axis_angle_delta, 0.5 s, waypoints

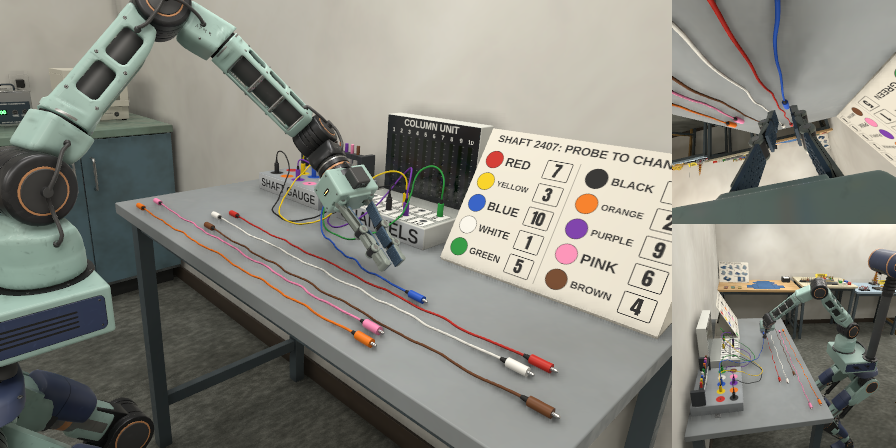R 512 -295 59, -2 -77 -63, 100 -3 -1, 24. Base. Camera -111 -848 402, 63 70 -33, 75 -66 3

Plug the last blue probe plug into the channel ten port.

position: 0.5 -4.5 -2.2; rotation: 0.14 0.08 -0.99 0.5
base: 0.0 0.0 0.0
